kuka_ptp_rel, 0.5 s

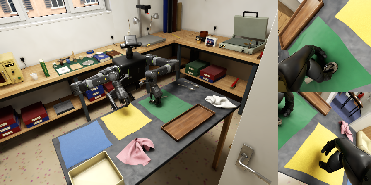R joints 108 78 -75 132 80 -86 53, 411 -296 82, -9 0 -100, 100 0 -9, 26, tips 15 26 124, 23 67 125, 6 67 125, -10 40 66, -21 39 60. L joints 105 6 -84 89 77 -96 78, 474 -67 33, -34 7 -94, -94 3 34, 50, tips 15 -14 124, 24 -79 125, 6 -79 125, -10 -41 65, -22 -40 58. Torso joints 176. Base. Camera 1325 -757 823, -71 46 -54, 58 81 -8

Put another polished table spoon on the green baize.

R: GRIP(26.2)
L: PTP_REL {A1 0.65, A2 0.79, A3 0.87, A4 0.63, A5 -0.07, A6 0.06, A7 -0.08}
L: GRIP(50.7)
L: SET_ring({ring_x 0.0, ring_y 1.1, ring_z 0.6})
L: SET_little({little_x 0.2, little_y 1.0, little_z 1.5})
